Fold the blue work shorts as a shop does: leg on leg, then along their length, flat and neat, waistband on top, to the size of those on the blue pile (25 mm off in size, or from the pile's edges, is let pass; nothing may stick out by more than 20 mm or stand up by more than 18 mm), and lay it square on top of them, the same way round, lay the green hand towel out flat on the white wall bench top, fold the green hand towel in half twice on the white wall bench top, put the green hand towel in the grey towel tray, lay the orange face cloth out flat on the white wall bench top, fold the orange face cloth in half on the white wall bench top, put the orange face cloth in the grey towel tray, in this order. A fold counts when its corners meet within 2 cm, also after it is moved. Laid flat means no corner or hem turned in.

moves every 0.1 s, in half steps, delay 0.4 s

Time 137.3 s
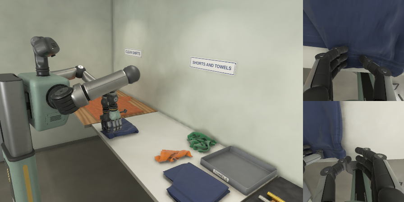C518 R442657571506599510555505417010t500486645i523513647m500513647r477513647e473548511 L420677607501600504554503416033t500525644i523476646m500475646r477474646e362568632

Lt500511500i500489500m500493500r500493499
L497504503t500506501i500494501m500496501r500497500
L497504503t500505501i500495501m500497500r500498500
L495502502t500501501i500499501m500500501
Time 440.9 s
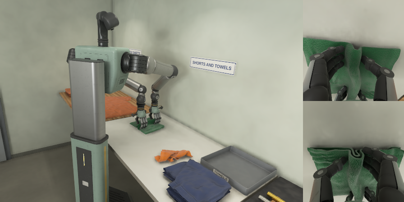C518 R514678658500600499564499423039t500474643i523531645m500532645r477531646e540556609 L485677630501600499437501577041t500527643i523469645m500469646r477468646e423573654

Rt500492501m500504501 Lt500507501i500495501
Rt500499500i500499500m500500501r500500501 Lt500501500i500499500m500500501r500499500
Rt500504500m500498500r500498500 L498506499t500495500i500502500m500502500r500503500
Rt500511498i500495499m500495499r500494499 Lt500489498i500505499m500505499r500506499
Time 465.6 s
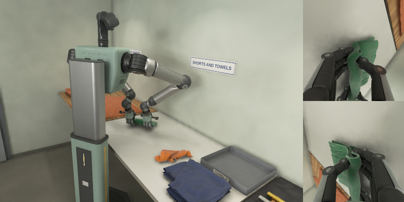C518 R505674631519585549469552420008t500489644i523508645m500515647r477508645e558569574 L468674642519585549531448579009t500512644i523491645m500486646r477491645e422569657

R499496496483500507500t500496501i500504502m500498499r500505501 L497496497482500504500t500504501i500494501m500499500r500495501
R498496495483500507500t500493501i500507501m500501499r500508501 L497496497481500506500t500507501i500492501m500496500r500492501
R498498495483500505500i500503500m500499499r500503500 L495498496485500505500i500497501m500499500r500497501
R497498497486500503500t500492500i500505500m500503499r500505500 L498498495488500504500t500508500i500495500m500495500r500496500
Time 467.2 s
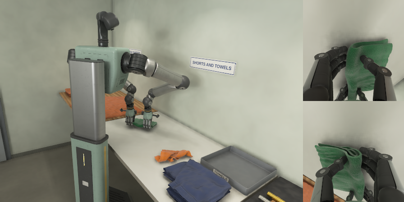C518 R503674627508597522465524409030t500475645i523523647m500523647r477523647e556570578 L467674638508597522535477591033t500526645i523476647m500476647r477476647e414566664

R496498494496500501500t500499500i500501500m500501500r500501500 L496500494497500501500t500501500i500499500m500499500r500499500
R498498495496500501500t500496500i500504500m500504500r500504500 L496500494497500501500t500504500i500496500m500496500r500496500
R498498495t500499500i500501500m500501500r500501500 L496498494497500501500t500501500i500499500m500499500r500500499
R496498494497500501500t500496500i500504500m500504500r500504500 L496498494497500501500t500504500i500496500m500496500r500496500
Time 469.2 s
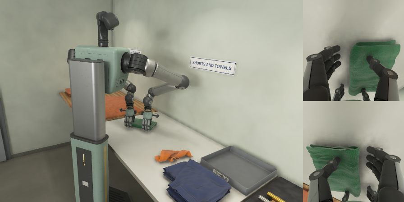C518 R502674624505599514464515408064t500458645i523540647m500540647r477540647e556569579 L465674635506599514536485592065t500542645i523460647m500460647r477460647e412566665

R508476520492510504500t500505500i500495500m500495500r500495500 L506478524491486501500t500495500i500505500m500505500r500505500
R509476522490512503500t500504500i500499500m500498500r500498500 L505480527490484503500t500497500i500501500m500502500r500501500
R512484526490516505500t500510498i500496499m500495499r500495499 L504486529489482502500t500491498i500504499m500504499r500504499
R515490524489518507500t500501500i500499500m500499500r500499500 L504492531487480500500t500499500i500501500m500501500r500501500
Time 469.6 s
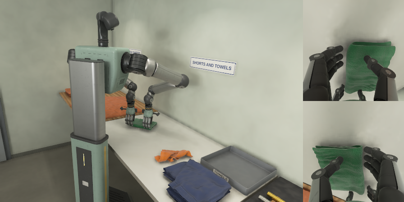C518 R503671626505599511459512409051t500465645i523533646m500534646r477534647e556568581 L466671637504599511530488595052t500535645i523467647m500466647r477467647e411565666

R515494524488518509500i500499500m500499500r500499500 L506496532485480499500t500495499i500503500m500503500r500503500
R515496524488518510500 L503498533485478499500t500502500i500500501m500501500r500500501
R516496525488518510500 L503498533485478499500t500501500
R518496526488520510500 L502498535484478498500r500499500
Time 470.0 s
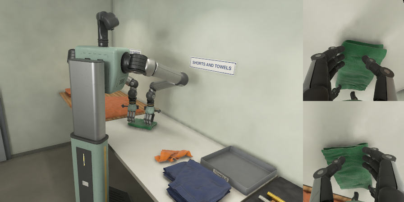C518 R506667631501600503450504414040t500472644i523529646m500529646r477529646e555565585 L468668644501600503518497598042t500530644i523471646m500470646r477471646e408563668

R518496526490520511500 L503498533484478496500
R519496524490518509500 L500498534486478497500
R520496522488518509500 L501498532485478499500
R517496523488520510500 L499498532485478499500
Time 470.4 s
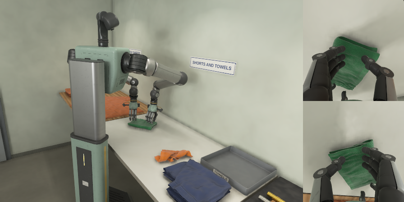C518 R510667637493600494439492422042t500470645i523529646m500529646r477529647e554564587 L469667651502600492501508600041t500530644i523471647m500472646r477471647e404563670

R517498523488520510500e483492528 L499498532484478496500
R517498519490518509500e485482535 L498500529484478496500
R515496518490518509500e484482532 L497500526485478499500
R515498516490520511500e481490536 L497500525485478499500
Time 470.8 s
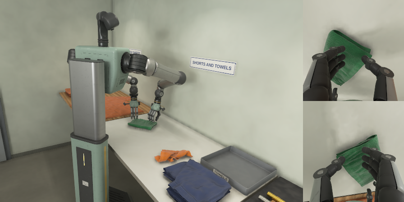C518 R515666642484598487429480433042t500469645i523529646m500529646r477529647e552564590 L470667658505598481485520597041t500530644i523471647m500472646r477471647e400565671

R514508514490516509500 L496504522486480497500
R513516511493510508500 L495512519489484496500
R505524508495506509500 L496520518491490495500
R504528506497506508500 L495526513491492495500
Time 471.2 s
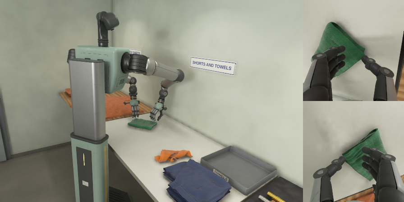C518 R519666647472594482422467448042t500469645i523529646m500529646r477529647e548561598 L471667665511595470467533589041t500530644i523471647m500472646r477471647e397567671

R505526504498506506500 L495524507492494497500
R504520501497504503500 L496520505494496498500
R500512500499502502500 L497512501497496497500
R498506499499502502500 L496506501
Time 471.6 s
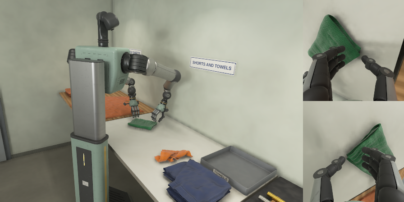C518 R521671650465592479421460454042t500469645i523529646m500529646r477529647e544564602 L471671669517592464461540583041t500530644i523471647m500472646r477471647e397570671

hold
L498500499
hold
L499498497t500501501
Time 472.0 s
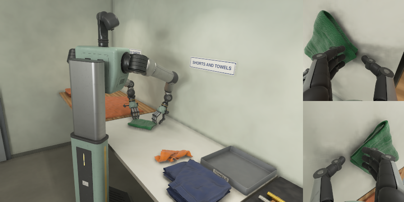C518 R522675651462590479421457457042t500469645i523529646m500529646r477529647e540567605 L470675670520590461459544580041t500530644i523471647m500472646r477471647e398573669

hold
Lt500502501
R497498497
R498498495
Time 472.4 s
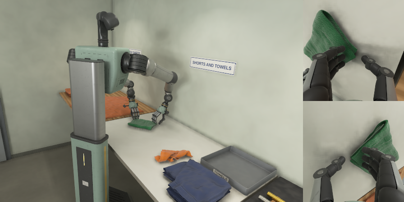C518 R522675651462590479421456457042t500469645i523529646m500529646r477529647e539567605 L470675670520590461459544580040t500530644i523471647m500472646r477471647e398573669

hold
hold
hold
R494498498499500502500 L498498495496500499500
R494498498498500506500 L501498492492498497500t500503500
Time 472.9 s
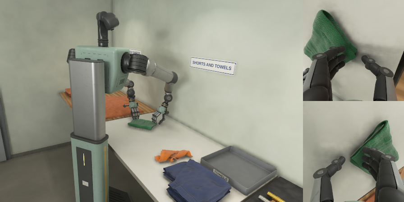C518 R522675650462590479421456457042t500469645i523529646m500529646r477529647e540568605 L470675670520590461459544580041t500530645i523471647m500472646r477471647e398573669

R492498497495500507500 L502498490491498495500
R495498496495500507500 L500500494491500495500
R493498495497500508500e478500520 L498500493491500495500
R493498495496500505500e479496518 L498500493491500495500
R493498495496500505500e474502520 L498500493489500494500t500501501
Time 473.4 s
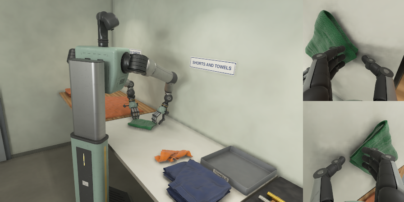C518 R522675650460589478422454457042t500469645i523529646m500529646r477529647e538568606 L471675670521589459459546578041t500531645i523471647m500472646r477471647e398573668

R493498495495500507500e470504519 L498500493488502493500
R493498495497500508500e472508520 L498500493488502493500
R493496495497500508500e470510517 L498498495488500493500
R492496493495500507500e470508517 L498498495488500493500
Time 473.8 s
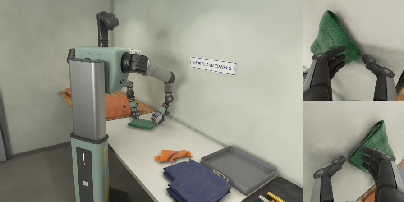C518 R521675650455586475425449459042t500470645i523529646m500529646r477529647e534568610 L471675669525585453460553575042t500531645i523471647m500472646r477471647e399574668

R492496493496500505500e476508515 L498498493489500494500
Re482508508 L499498491493500495500t500503501
R494496494499500502500 L499496491494500498500
R492496493499500502500 L499494491494500498500
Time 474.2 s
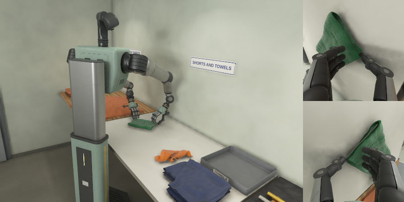C518 R520675650451583473427444460042t500470645i523529646m500529646r477529647e531569612 L471674669528580446463560571041t500530645i523471647m500472646r477471647e402575666

R492494493499500502500 L499492491
R492494493 L498492493497500497500t500502500
R492492493 L498492495t500500499
R492492493 L498490493t500499499
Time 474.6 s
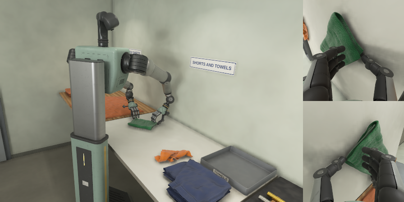C518 R519675649449581471429441461042t500470645i523529646m500529646r477529647e528569614 L472674668530575442465566567042t500531645i523471647m500472646r477471647e406576664

R492490493 L498490493
R490490492 L498490493t500499500
R493490491 L499492491
R492490493 L499492491
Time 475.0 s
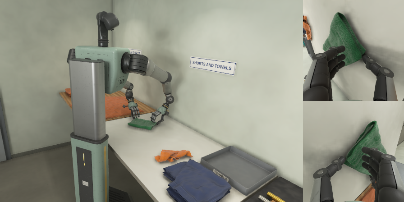C518 R518674649448581471430441461042t500469645i523529646m500529646r477529647e530569613 L472673668531574440466568565043t500532645i523471647m500472646r477471647e406576664

R492492493 L499494491
R492494493 L498494493
R492494493 L499496491
R490494492 L500496489502500501500
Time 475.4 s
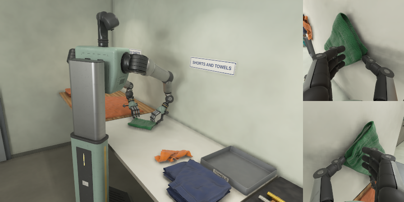C518 R517673648448581471429441461042t500469645i523529646m500529646r477529647e533567611 L473671667531574440466568565042t500531645i523471647m500472646r477471647e404575665

R490496492 L500496487
R490498492501500498500 L501496485502500501500
R490498492 L502498488
R494498494501500498500 L501498492502500501500
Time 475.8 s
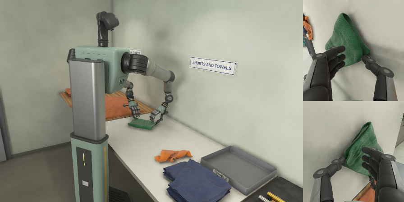C518 R516672647448581471429441461042t500469645i523529646m500529646r477529647e535567610 L473671666531574440466568565042t500531645i523471647m500472646r477471647e403575666

hold
hold
hold
hold
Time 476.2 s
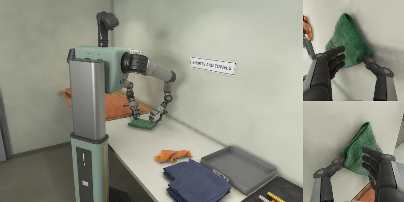C518 R514671646449581472429442461042t500469645i523529646m500529646r477529647e537566608 L474670664531575441465566566042t500531645i523471647m500472646r477471647e401575667

R497496497
L496498494
hold
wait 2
R496498499 L498498495502500501500
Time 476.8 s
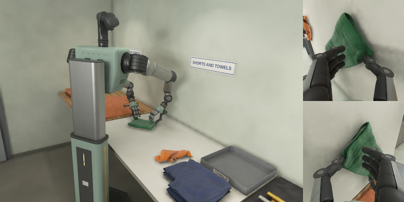C518 R514671646449581472429442461042t500469645i523529646m500529646r477529647e538566608 L474670663531575442465566567042t500531645i523471647m500472646r477471647e400575667

R496498501500502500500 L498498493505500504500i500501499
R494498500 L498500493511500506500t500499500r500501500
R492496497 L500500494514500507500t500498500i500501500m500501500r500502500
R492496497 L501500492516500508500t500497500i500502500
R492498499 L501500492518500509500t500499500i500501500
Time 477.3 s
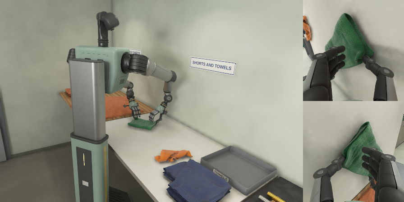C518 R514671647449581472429442461042t500469645i523529646m500529646r477529647e537566608 L474671663530576442465565567042t500531645i523471647m500472646r477471647e400576667

R490498498 L500500494520500509500t500498500i500501500m500501500r500501500
R492498499 L500502494520500509500i500501500m500501500r500501500
R492498499 L500502494517500511500t500497500r500502500
R492498497 L500500494516500510500t500499500m500501500r500501500
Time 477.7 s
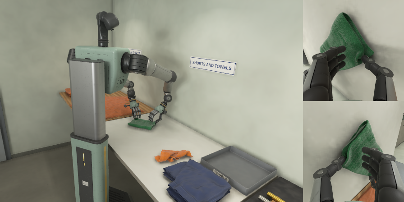C518 R513671647449581472428442461042t500469645i523529646m500529646r477529647e538566608 L475671662525584451461555574040t500529645i523473647m500472646r477472647e397575668

L499500496512500507500
R494496498 L499500496509500503500t500498500i500502500m500501500r500502500
L499500496506500502500t500499500i500501500r500501500
L500500494504500501500t500495499i500502500m500502500r500502500
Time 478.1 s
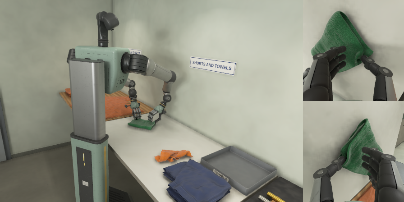C518 R512671647449581472428442461042t500469645i523529646m500529646r477529647e537566608 L475672661519591463458541581037t500528645i523473647m500473646r477474647e397574669

L500500494502500501500t500497500i500502500m500503500r500503500
L500500494t500496500i500505500m500504500r500505500
L498500495m500504500
L498500495i500501500m500501500r500501500
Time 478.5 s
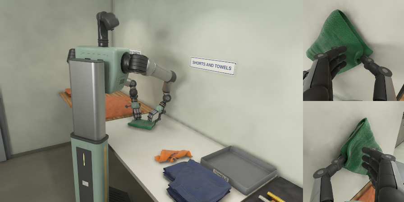C518 R512671647449581472428442461042t500469645i523529646m500529646r477529647e537566608 L475673661516594469457534583035t500526645i523475646m500474646r477475647e398573668

L499500496t500493498i500502499m500503499r500503499
L500500494t500498500i500503500m500502500r500503500
L500500494t500496500i500504500m500504500r500505500
L500500494t500498501i500504501
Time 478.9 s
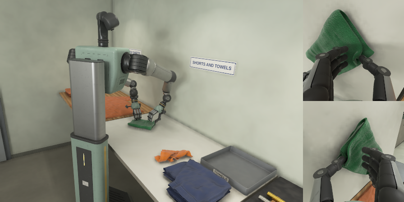C518 R512671648449581472428442461042t500469645i523529646m500529646r477529647e537566608 L476673660515594470456534583027t500523645i523479646m500478646r477479647e399574668

Lm500504500r500502500
Lt500497500i500501500m500501500r500501500
Lt500499500i500501499
Lm500501500
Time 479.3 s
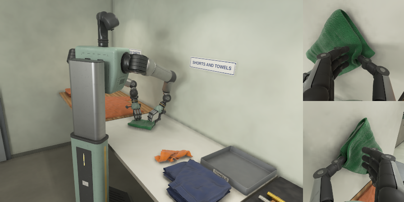C518 R512671648449581472428442461042t500469645i523529646m500529646r477529647e537566608 L476674659515594470456534583021t500519644i523482646m500481646r477483646e399574668

Li500501500
hold
Lt500501500
hold
L498498499
hold
L498498499
L498498499
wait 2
R499500497 L499498497506500502500t500498500i500502500m500502500r500502500
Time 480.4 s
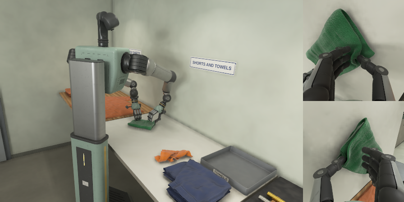C518 R512671647449581472428442461042t500469645i523529646m500529646r477529647e537566608 L476674659515594470456534583017t500518645i523484646m500484646r477484646e399574668

R499502497502498501500 L499498496509500503500t500497499i500501500m500501500r500501500
L500500494t500499500
R495500496 Lt500496500i500504500m500503500r500504500
R497500497 Li500505500m500504500
R497502497 Lt500496500r500505500
L497498497t500495500i500505500m500504500r500505500
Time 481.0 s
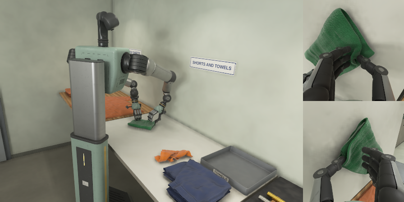C518 R512672648449581472429442461042t500469645i523529646m500529646r477529647e537567608 L476674659514595473456530585015t500517645i523485646m500485646r477485646e400574668

Li500505500m500504500r500505500
R496498499 Lt500495500i500505500m500504500r500505500
Lt500494500i500505500m500505500r500505500
R497500497 Li500505500m500506500r500505500
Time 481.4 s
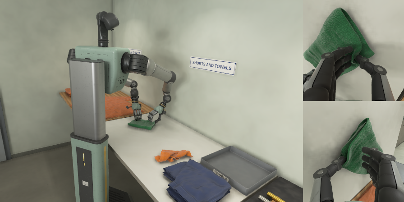C518 R512672647449581472429442460042t500469645i523529646m500529646r477529647e537567608 L477674659514595474456530585009t500514645i523489647m500487646r477489646e400574668

Lt500497499i500505500m500507499r500505500
Lt500495498i500501499m500504498r500501499
Lt500491496i500503498m500506497r500503498
Lt500487495i500504498m500507497r500504498
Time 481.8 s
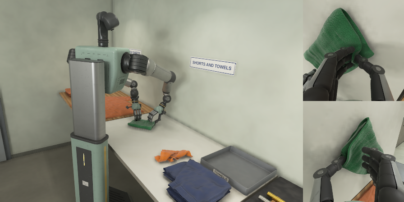C518 R512673648449581472429442460042t500469645i523529646m500529646r477529647e536567608 L477674658514595474456530585006t500512646i523494647m500489647r477494647e400574668

hold
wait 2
R497498497499502497500
R497500497
hold
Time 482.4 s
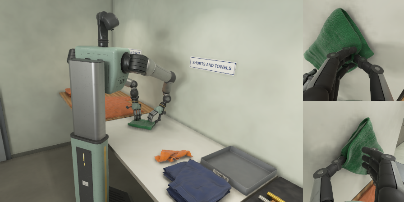C518 R512673647449581472429442460042t500469645i523529646m500529646r477529647e536567608 L477674658514595474456530585004t500510646i523499646m500488648r477498646e400574668

R496502499
hold
R497500497
hold
hold
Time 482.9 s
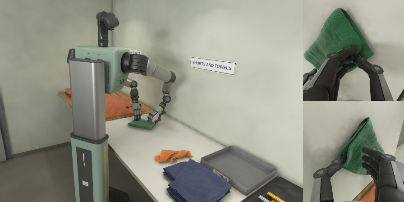C518 R512673647449582472428442461042t500469645i523529646m500529646r477529647e536568609 L477674658514595474456530585004t500510646i523499646m500488648r477498646e400574668

hold
L498496499
L498494499
L498490499
L496488499
Rt500498500 L496484499
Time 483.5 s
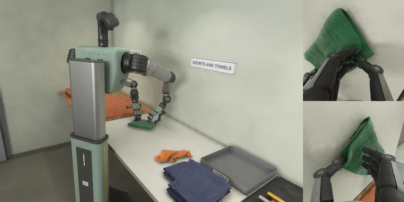C518 R512674648449582472428442461042t500470645i523529646m500529646r477529647e536568609 L477674658514595474456530585004t500510646i523499646m500488648r477498646e400574668

L494484498e502484507
L494488498500498500500e502488505
L494490500e499496502
Rt500498501 L492494499500496500500
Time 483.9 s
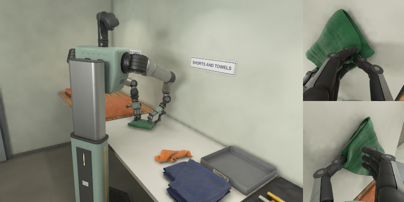C518 R512674648449582472428442461042t500470645i523529646m500529646r477529647e536568609 L476672658514595474456530585004t500509646i523500645m500488648r477499646e399573668

L492496499500494500500
L490496498500494500500
L490496498500494500500
L490496498500494500500
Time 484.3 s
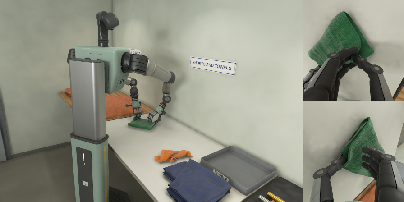C518 R512674648449582472428442461042t500470645i523529646m500529646r477529647e536568609 L475669658514596474454530584004t500509646i523501645m500488648r477499646e398571670

L490496498500494500500
L492498499500496500500
L492498499500496500500
L492498499
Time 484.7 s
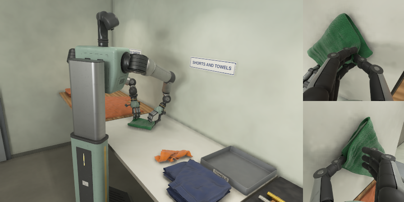C518 R512674648450582472428442461042t500469645i523529646m500529646r477529647e536568609 L474669658515596475451530582004t500509646i523501645m500488648r477499646e396571670

L494498500500498500500
hold
hold
hold
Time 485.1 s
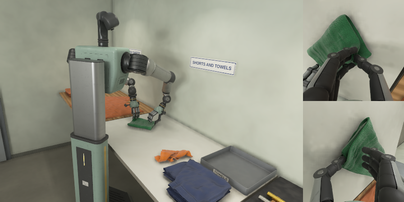C518 R512674648450582472428442461042t500469645i523529646m500529646r477529647e536568609 L472669659516596475448530580004t500509646i523501645m500488648r477499646e393572671

Rt500498500 L498500499
L496504499
L494506498
L494508500
L494510500
L496510501
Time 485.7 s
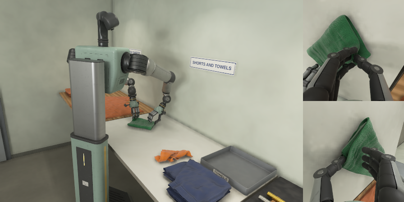C518 R512674648450582472428442461042t500469645i523529646m500529646r477529647e536568609 L472669659516596475448530580004t500509646i523501645m500488648r477499646e393572671

L496510499
L497510497
L498506499
L498502499502500501500
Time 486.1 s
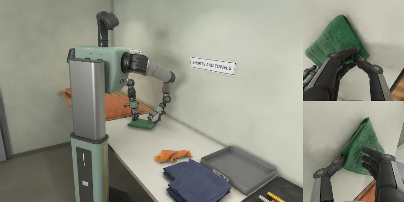C518 R512674648450582472428442461042t500469645i523529646m500529646r477529647e536568609 L471671659516596475448530580004t500509646i523501645m500488648r477499646e392573670

L499502497511500506500t500494497i500497501m500506498r500498500
L499500497517500511500t500496498i500495501r500497500
L498498499514500507500t500502499i500490501m500502499r500492501
L498498499509500505500t500499499i500494501m500505499r500495501
